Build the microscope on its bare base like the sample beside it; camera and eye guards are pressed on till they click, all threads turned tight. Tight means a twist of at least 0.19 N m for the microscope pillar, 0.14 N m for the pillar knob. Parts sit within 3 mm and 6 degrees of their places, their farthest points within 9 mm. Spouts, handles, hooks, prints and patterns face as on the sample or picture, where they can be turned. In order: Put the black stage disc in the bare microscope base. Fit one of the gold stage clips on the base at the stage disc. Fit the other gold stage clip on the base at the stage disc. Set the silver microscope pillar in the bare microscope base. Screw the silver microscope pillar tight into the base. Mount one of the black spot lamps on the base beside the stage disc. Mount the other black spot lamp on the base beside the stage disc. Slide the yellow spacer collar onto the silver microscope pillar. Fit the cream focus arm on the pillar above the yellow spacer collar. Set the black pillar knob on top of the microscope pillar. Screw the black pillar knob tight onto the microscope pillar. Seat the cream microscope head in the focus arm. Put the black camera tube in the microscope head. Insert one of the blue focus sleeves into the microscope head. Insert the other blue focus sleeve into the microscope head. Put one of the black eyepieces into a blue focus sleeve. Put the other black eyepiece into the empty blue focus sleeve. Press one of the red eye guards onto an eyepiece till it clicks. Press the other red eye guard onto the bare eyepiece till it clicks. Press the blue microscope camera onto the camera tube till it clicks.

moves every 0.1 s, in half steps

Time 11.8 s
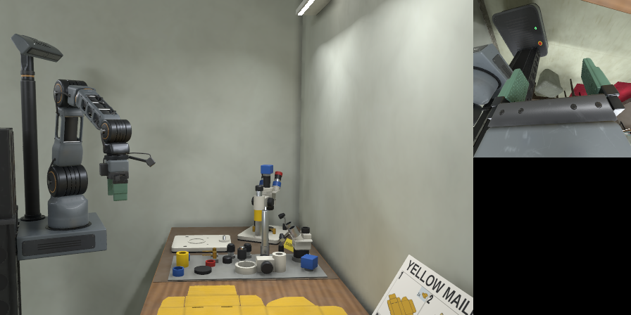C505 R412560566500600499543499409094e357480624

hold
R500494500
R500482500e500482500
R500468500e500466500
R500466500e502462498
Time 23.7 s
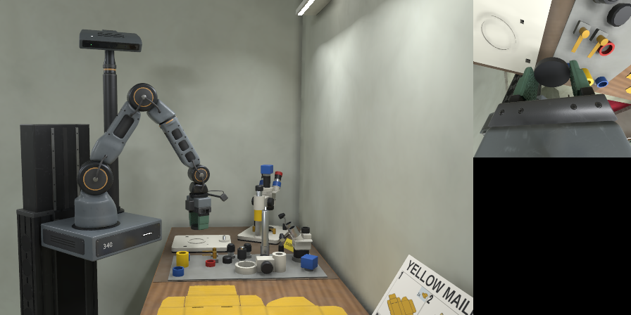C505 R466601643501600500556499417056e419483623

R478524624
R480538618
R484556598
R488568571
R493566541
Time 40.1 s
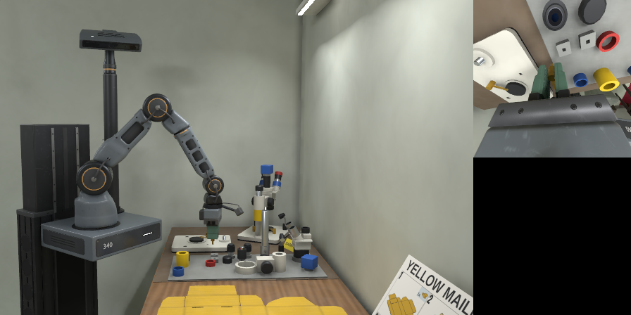C505 R480609638501600500486500401013e430491624

R472484595502564500500
R475502586502560500500
R480522568500550500500
R488536543500532502500
R494540521502516500500
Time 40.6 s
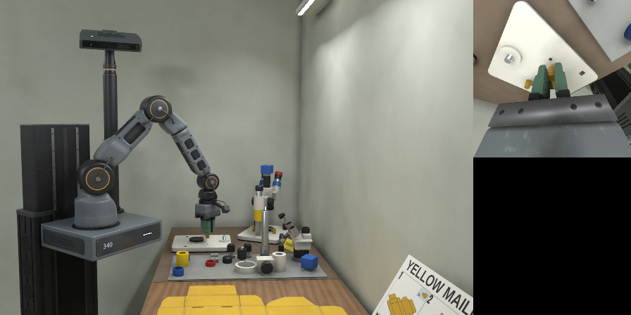C505 R474611658500600499443500418013e429493635

R499530506
R500518500
hold
hold
hold
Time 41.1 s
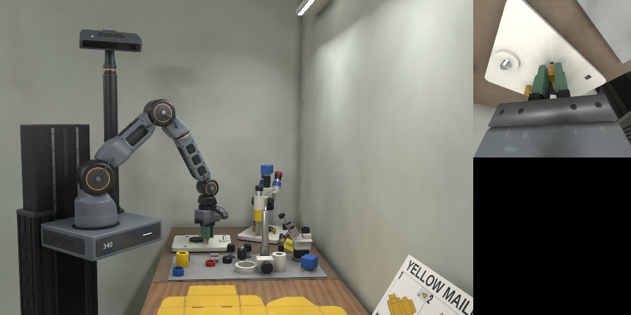C505 R473616659501600500441501419013e431496636

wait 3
R500506500
R500510500500500502500
R500508500
hold
hold
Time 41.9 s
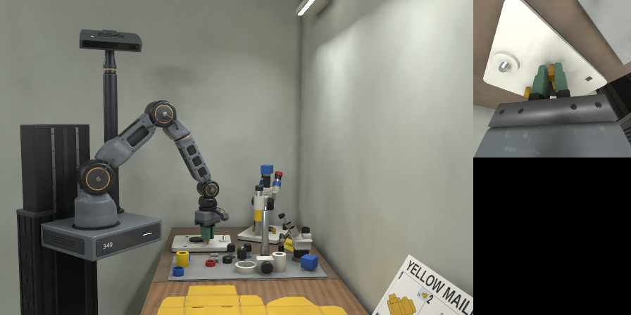C505 R474617659500600500441500419013e432497636

R500508500
R500516500
R500518500
R500512500
R500508500
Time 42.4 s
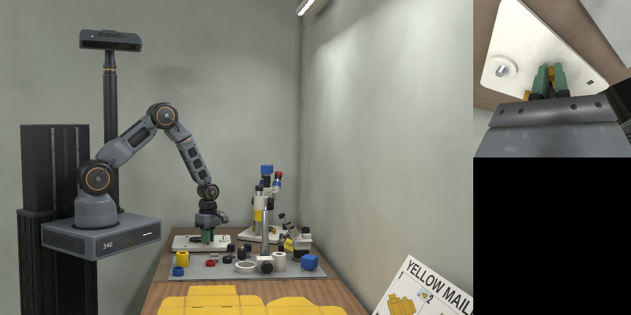C505 R474620659500600500441500419013e433498637

R500504500
hold
hold
R500504500500500500510
hold
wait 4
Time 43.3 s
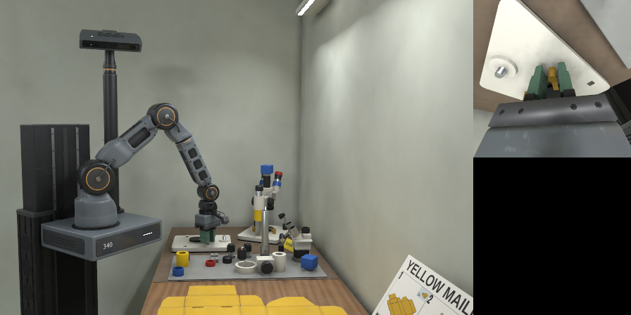C505 R474620659500600500441500419023e434499637

hold
hold
R500480500
R500460500
R500444498
R504436496500498500500
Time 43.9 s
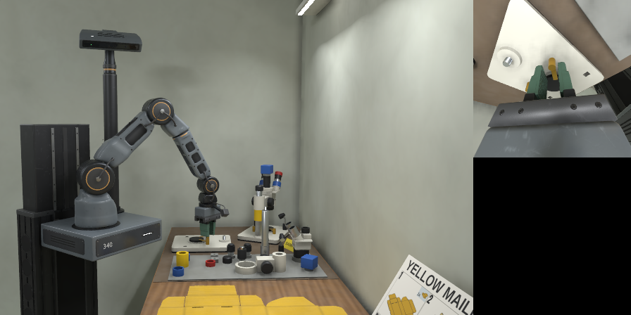C505 R474613658500600500441500419023e430494635

R517420487500490500500
R532406475500480500500
R553402459500466500500
R570408446500454500516
R581418437500446500500
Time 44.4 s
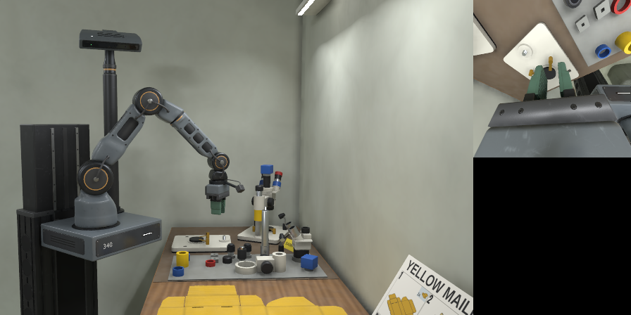C505 R486588649501600501466501406023e423486626

R587426433498442500500
R592436428498440500500
R596442426500438500500
R598450424500434500500
R598458424500434498500
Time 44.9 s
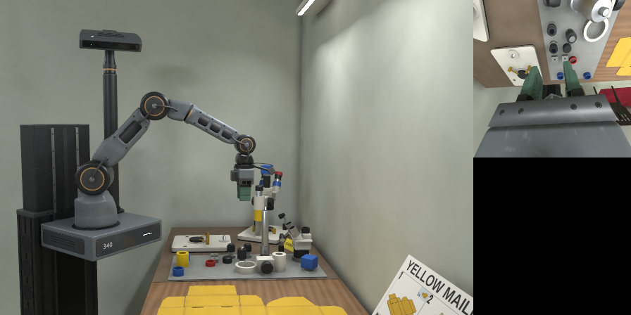C505 R508573631500600500516500401039e431490618

R594472428500438498500
R583488435500444500500
R558508453498460500500
R534522473500476498500
R515524491500488498500
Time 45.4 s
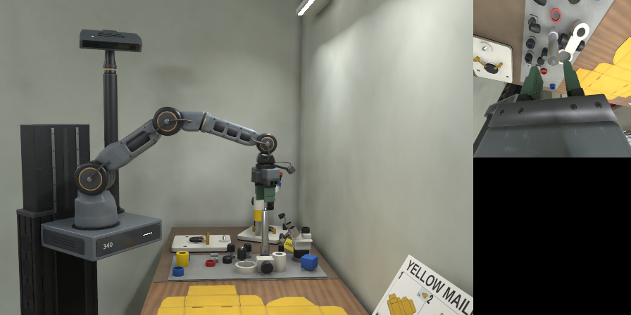C505 R527572616500600500556500417039e443503613

R506516498
hold
hold
hold
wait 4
R498518500
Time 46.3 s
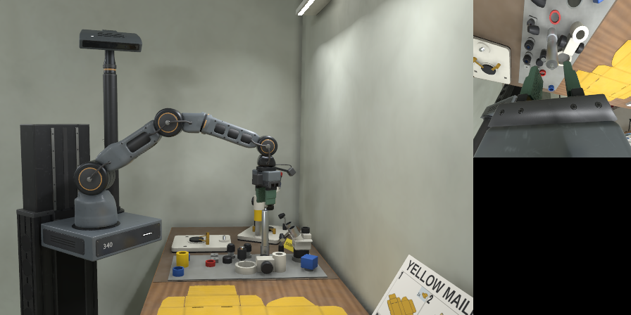C505 R527573616501600499557499418039e444504613

R498538498
R498552498
R498556500
R498554500
R500546500
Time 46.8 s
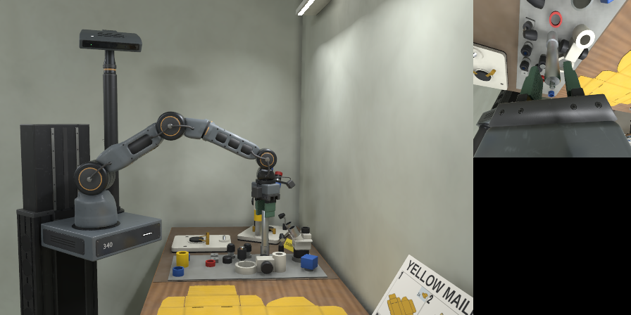C505 R527585616501600500557499418039e446507613

R500530500
R500516500
hold
hold
R500500500500500498462
